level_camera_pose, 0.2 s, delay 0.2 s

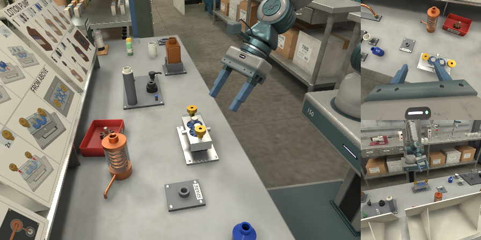R 95 322 543, -53 79 -31, -50 0 86, 70. Base. Camera 1296, -2 57 82, 100 4 0
R524580386447579469450500586070 B500500500

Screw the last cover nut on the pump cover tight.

R524581386
